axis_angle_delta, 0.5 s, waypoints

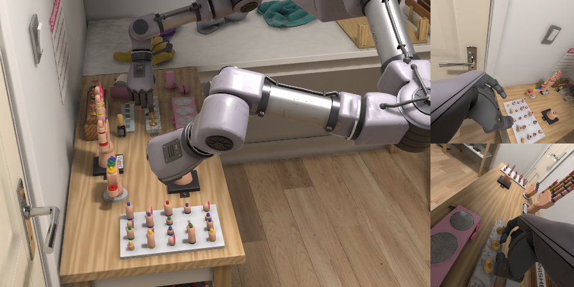R 341 -484 44, -4 -12 -99, 31 94 -13, 10, tips 15 29 108, 22 63 108, 5 43 74, -11 40 66, -27 37 59. L 440 312 310, -29 -67 -69, -96 25 16, 24, tips 15 -20 125, 23 -73 125, 5 -43 74, -11 -40 66, -27 -38 59. Base. Camera 675 1431 949, -24 -85 -47, -96 29 -5

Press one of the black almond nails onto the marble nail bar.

right position: -0.1 -0.2 1.0; rotation: -0.46 0.16 -0.87 0.8; gripper: 1.3; thumb: 0.0 0.0 0.0; index: 0.0 0.8 0.8; middle: 0.0 0.0 -0.1; ring: 0.0 0.0 -0.1; little: 0.0 0.0 -0.1
left position: 0.0 0.0 0.0; rotation: 0.84 0.53 -0.05 0.4; gripper: 2.3; thumb: 0.0 0.0 0.0; index: 0.0 0.0 0.0; middle: 0.0 0.0 -0.1; ring: 0.0 0.0 0.0; little: 0.0 0.0 0.0
base: 0.0 0.0 0.0
